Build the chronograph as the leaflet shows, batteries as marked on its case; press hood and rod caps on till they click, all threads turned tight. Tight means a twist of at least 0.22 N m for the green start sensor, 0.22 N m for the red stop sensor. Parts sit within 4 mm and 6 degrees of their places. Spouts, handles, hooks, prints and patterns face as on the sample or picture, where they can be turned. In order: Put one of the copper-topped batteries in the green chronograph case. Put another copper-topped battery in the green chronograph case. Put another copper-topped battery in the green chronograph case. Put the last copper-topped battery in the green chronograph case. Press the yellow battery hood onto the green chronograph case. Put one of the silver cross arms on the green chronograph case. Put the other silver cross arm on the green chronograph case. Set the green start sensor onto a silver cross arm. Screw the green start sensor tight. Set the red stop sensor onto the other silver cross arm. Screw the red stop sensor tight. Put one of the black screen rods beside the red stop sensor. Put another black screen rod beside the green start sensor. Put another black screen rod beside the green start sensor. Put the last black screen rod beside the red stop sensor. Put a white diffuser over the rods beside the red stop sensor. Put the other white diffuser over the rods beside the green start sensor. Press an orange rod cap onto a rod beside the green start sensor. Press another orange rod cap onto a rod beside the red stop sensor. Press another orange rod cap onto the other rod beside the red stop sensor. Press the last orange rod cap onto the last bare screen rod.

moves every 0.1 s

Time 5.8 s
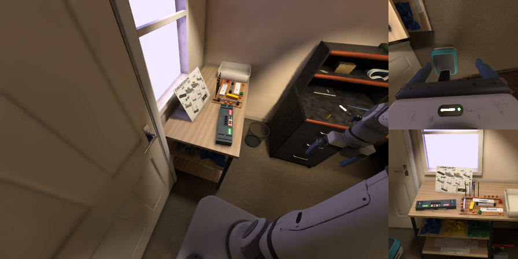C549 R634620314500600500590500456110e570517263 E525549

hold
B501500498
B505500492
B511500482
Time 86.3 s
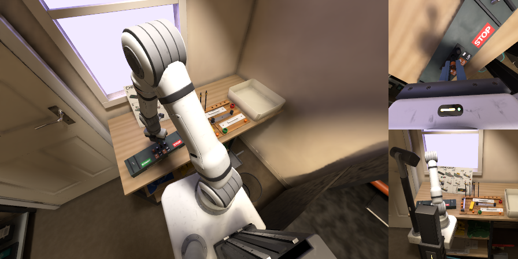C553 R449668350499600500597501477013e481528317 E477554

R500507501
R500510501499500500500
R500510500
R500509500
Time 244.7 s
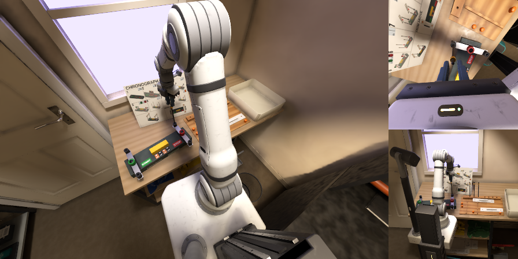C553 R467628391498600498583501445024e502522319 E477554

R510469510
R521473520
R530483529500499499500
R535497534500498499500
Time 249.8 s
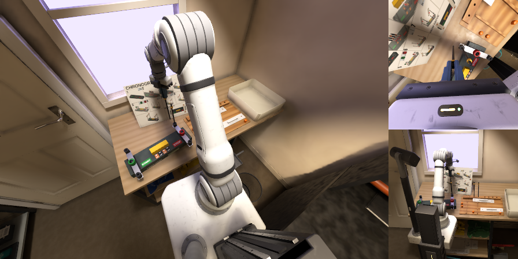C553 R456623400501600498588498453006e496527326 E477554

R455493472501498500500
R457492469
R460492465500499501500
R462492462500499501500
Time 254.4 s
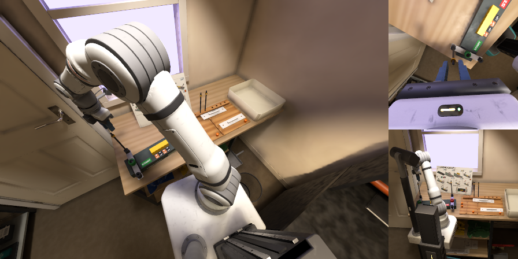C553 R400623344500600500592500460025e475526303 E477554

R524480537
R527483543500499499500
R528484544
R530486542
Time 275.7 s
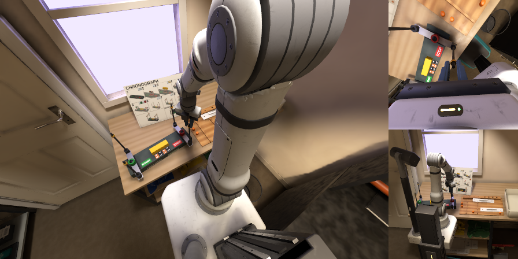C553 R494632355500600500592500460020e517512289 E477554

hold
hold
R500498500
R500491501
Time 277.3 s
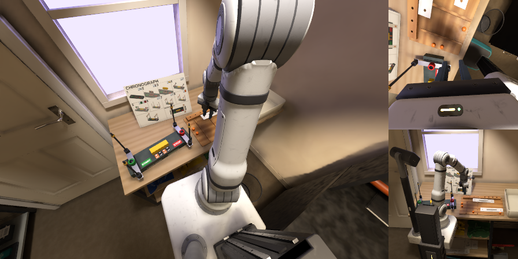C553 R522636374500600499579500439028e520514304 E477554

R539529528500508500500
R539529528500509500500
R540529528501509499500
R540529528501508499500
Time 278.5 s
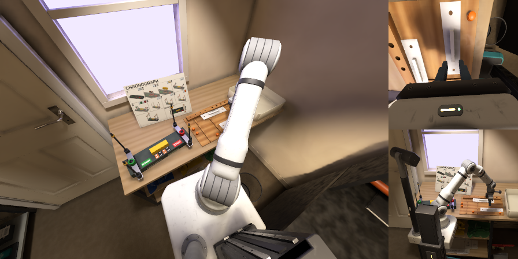C553 R572673409500600500552500414028e547545349 E477554

R518521513500504499500
R509517507500502499500
R504513503
R501507501
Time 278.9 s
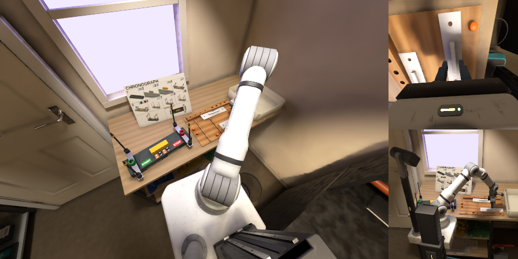C553 R575679411501600499549499413028e551552353 E477554

R500503500
hold
hold
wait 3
R499505500
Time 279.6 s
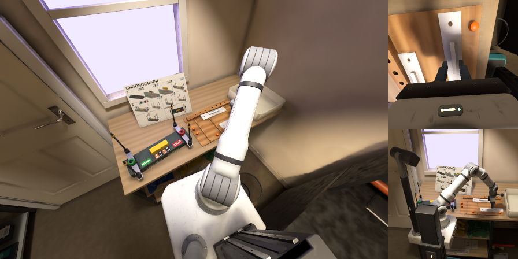C553 R575680411501600500549499413028e551553354 E477554

R499510499501500501500
R500515499
R500516498
R500514499
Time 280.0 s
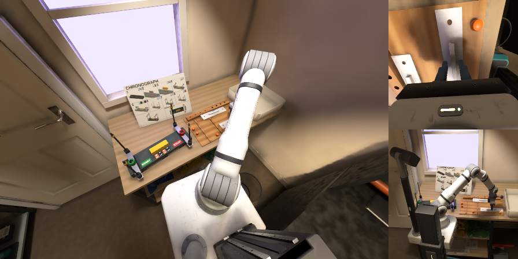C553 R575686411500600500549500413028e552556356 E477554

R500510500
R500505500
hold
hold
R500499500500500500473
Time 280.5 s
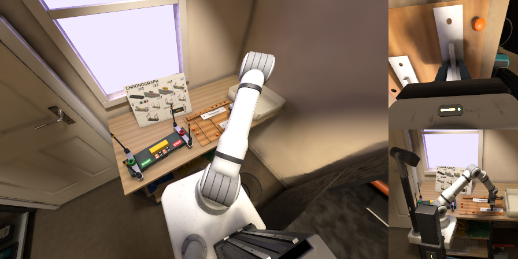C553 R575689411500600500549500413028e552558357 E477554

hold
R500500500
hold
hold
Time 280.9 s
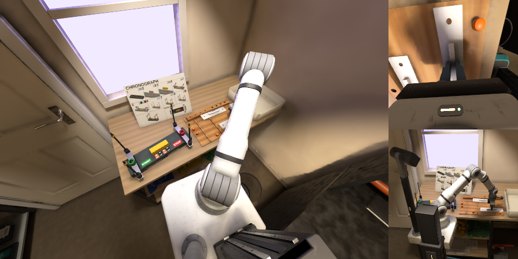C553 R575689411500600500549500413012e552558357 E477554

hold
R500498500
R500491500
R499482500
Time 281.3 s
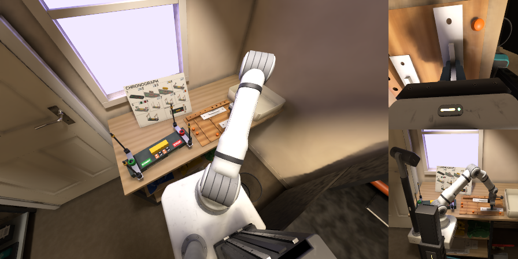C553 R575686411500600501549500413011e552557356 E477554

R495472498500497500500
R489465495500493500500
R479466491500488500500
R470471488500483500500
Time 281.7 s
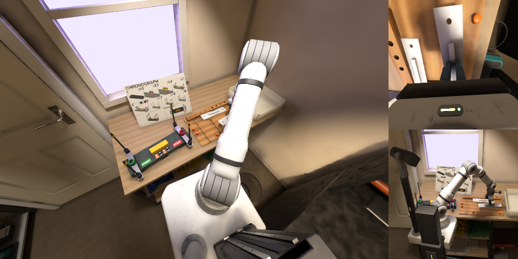C553 R568673408500600501560501420011e547547350 E477554

R466475488500481500500
R466476488499481500500
R467476487499481500500
R467475487500481501500
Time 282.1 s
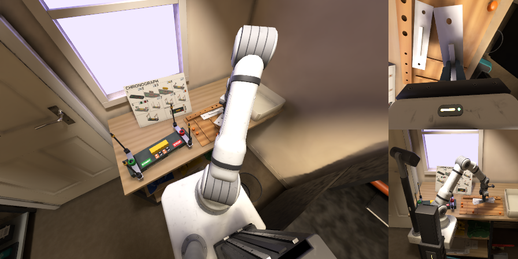C553 R556664404501600501578500438011e538536343 E477554

R467475487500481501500
R467475487499481500500
R467476488499481500500
R467475488500481500500
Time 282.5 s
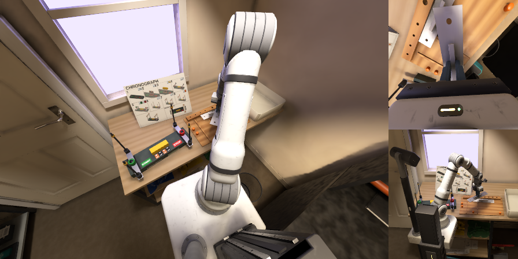C553 R539652398500600500594500466011e530528334 E477554

R467475487500481501500
R466475487500481501500
R466476488500482500500
R467476488499482500500
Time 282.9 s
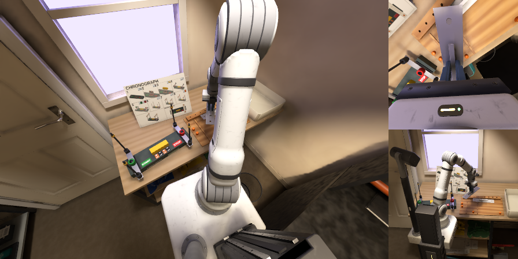C553 R525641393500600501600500494011e523522323 E477554

R467475487499481501500
R467475487500481501500
R467475487500481500500
R467476488499481500500
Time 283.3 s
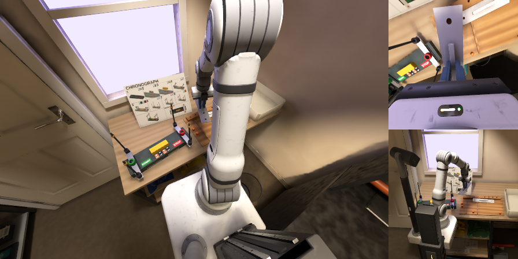C553 R510630387500600500597500522011e518517313 E477554

R467476488499481500500
R467476488500481501500
R467476488500482501500
R470478488500483500500
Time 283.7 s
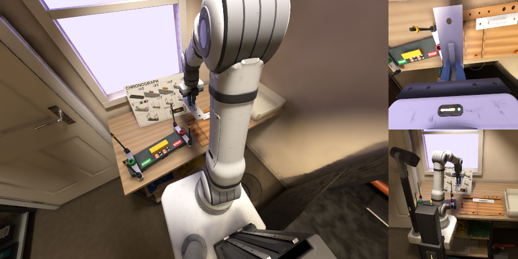C553 R496620382500600500587500548011e515515305 E477554

R476486491500486500500
R483496494499490501500
R491504497499495501500
R497508499500498500500
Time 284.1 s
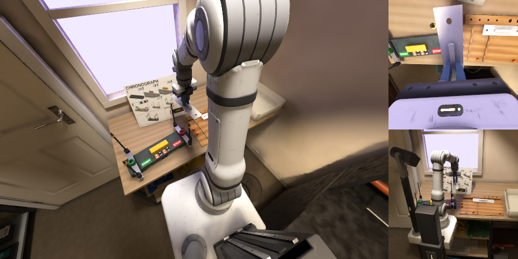C553 R490619380499600499581501559011e513514303 E477554

R499507499
R500504500
R500502500
hold
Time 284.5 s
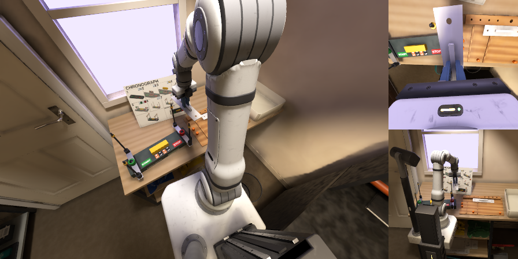C553 R489621380500600500580501559011e513515303 E477554

hold
hold
hold
R495501496
R489502491
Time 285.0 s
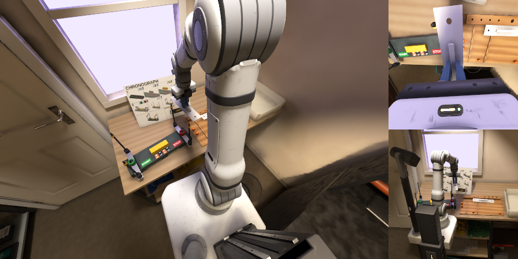C553 R489621379500600500580501559011e513515303 E477554

R483504486500501500500
R480506483
R485509488
R493513494
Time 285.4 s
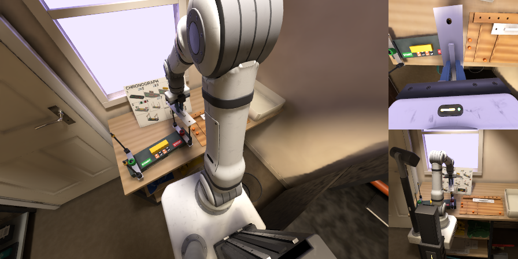C553 R481624373500600500581500559011e511514302 E477554

R498515498
R499514499
R500512500
R501510500
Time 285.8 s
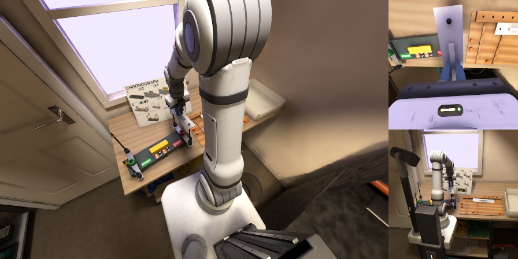C553 R481630373500600500581501559011e510515305 E477554

R501506500
hold
hold
hold
R500502500500500500513
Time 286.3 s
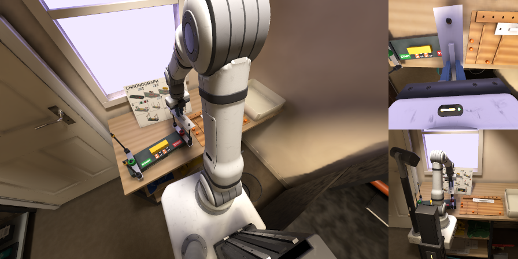C553 R481631373499600500581500559011e509515305 E477554

hold
hold
hold
hold
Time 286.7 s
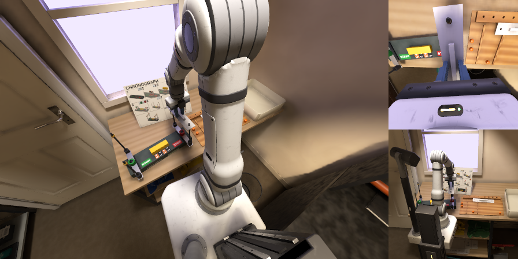C553 R481631373500600500581500559024e509516305 E477554

hold
R500495500
R500487500
R505480504500498500503
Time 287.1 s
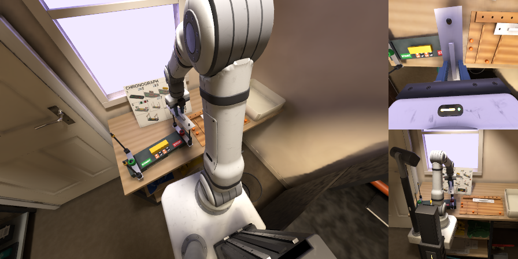C553 R481629373500600500581500559024e510515304 E477554

R512478512500493500500
R521481520500488500500
R528485528500484500500
R531493531500482501500
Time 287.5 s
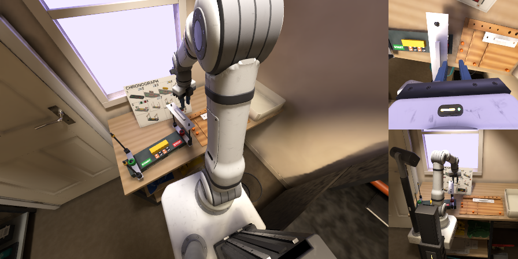C553 R491620383499600500568501573027e513515304 E477554

R531503530500481501500
R529513529501480500500
R527522527501480500500
R527528526500481500500
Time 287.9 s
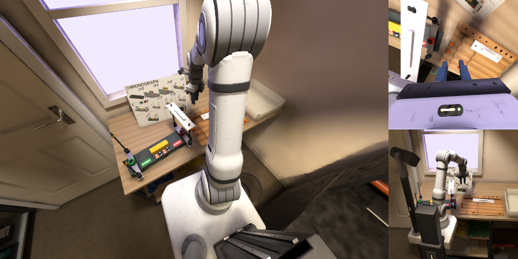C553 R502626393498600500547501588027e515518315 E477554

R527531526501481501500
R526533525501480501500
R526532525501480500500
R526532526501481500500
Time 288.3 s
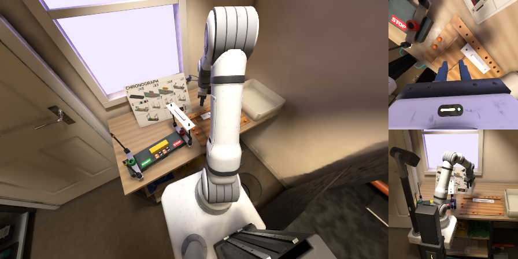C553 R515641406497600499516501599027e518525330 E477554

R526532526501481501500
R526533525501480501500
R526533525500480500500
R526532525500481500500
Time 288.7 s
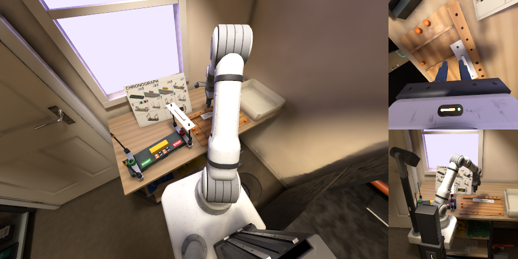C553 R526655417496600498486501599027e524536344 E477554

R526532525501481501500
R526532525501481501500
R526531525501481500500
R522529521501484500500
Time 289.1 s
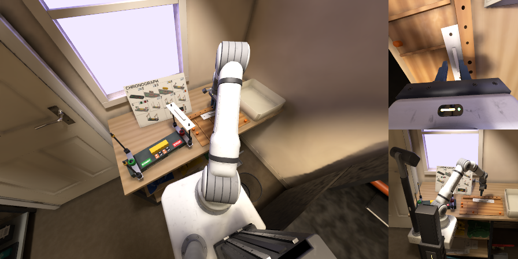C553 R538669427496600497459501591027e530549356 E477554

R516526515501488501500
R509520509501493500500
R504515504501497500500
R501510501500499500500
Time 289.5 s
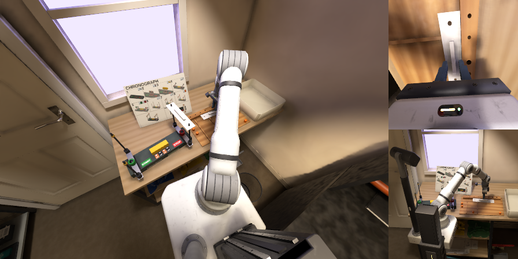C553 R541678430495600498451500587027e533558362 E477554

R500505500
R500502500
hold
R500500500
hold
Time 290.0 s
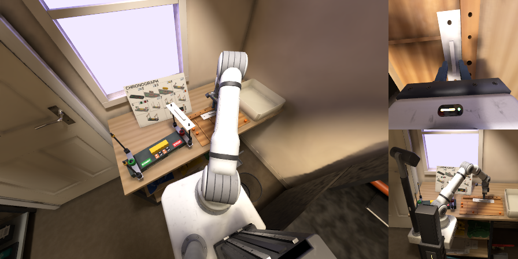C553 R541679431495600497451500587027e533559363 E477554

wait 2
R499505499
R499511499
R499515499
R499515499501500501500
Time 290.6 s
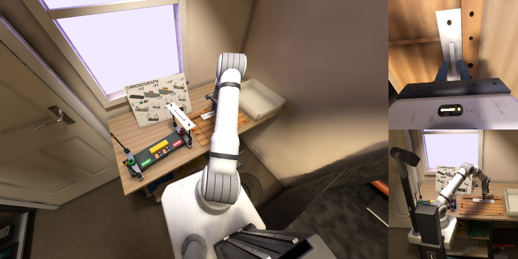C553 R541683430495600497451500587027e533561364 E477554

R500513499
R500511499
R500506500
hold
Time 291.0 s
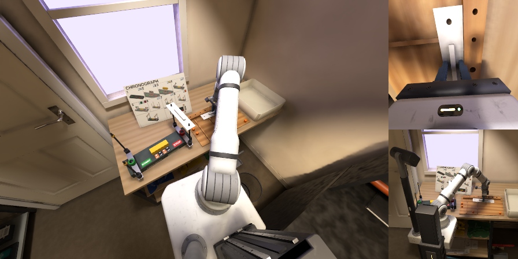C553 R541687430494600498451499587027e534564365 E477554

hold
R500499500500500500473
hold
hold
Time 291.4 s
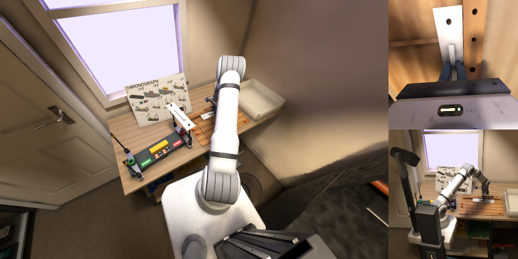C553 R541687430494600498451499587012e534564366 E477554

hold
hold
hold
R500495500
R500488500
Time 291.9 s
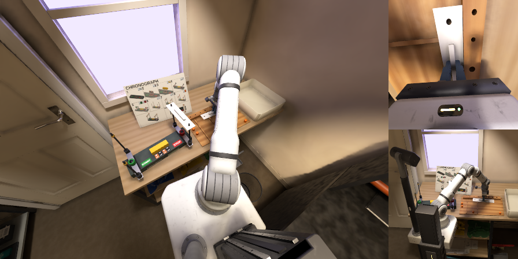C553 R541686430494600498451499587011e534563365 E477554

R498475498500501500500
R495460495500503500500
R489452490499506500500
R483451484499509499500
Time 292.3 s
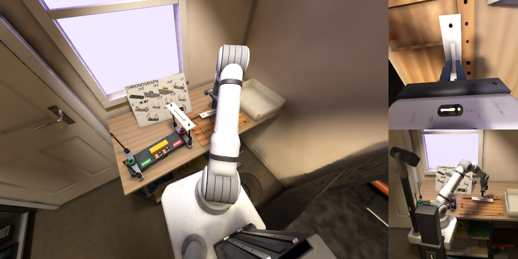C553 R537669427494600498457499590010e531553359 E477554

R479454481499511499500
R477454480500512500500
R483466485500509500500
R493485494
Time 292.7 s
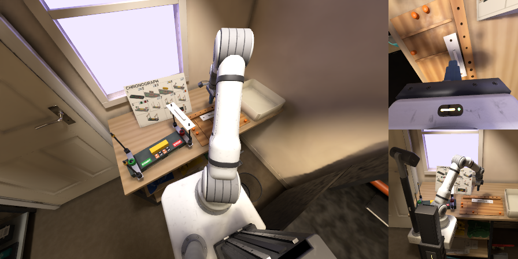C553 R529652421495600500470499595000e526539348 E477554

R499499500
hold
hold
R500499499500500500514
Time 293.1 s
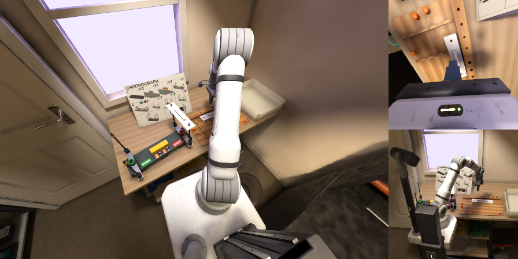C553 R529653421495600499470499595000e526538347 E477554

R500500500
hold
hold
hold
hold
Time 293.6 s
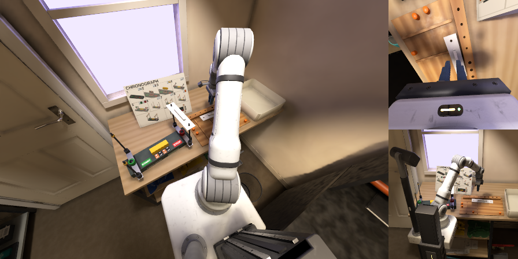C553 R529653420495600499470500595014e526538347 E477554

R503505502500498500513
R506513504500496500500
R511524508500493501500
R515533511500490501500
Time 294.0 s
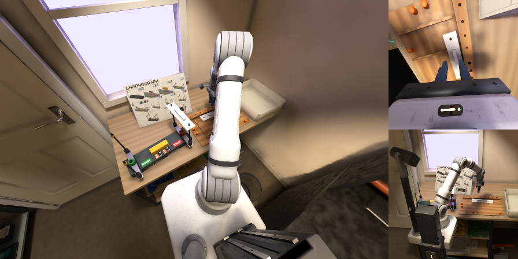C553 R532658422495600499465499594027e528542351 E477554

R518537513500489501500
R517536512500490500500
R512529508501493500500
R507522504501496500500
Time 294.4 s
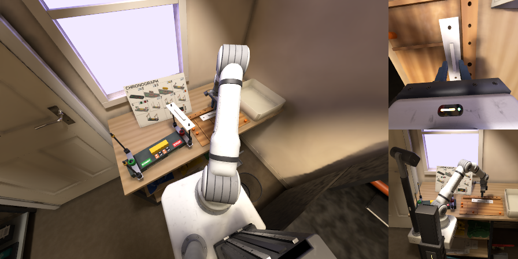C553 R539673427494600498452499588027e532553359 E477554

R503515501
R501510501500499500500
R500506501
hold
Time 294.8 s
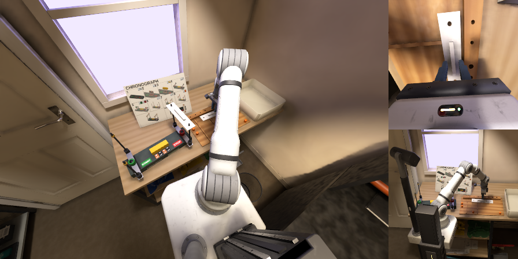C553 R539678428494600498450499587027e533557361 E477554

R500501499
hold
hold
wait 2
R499505500
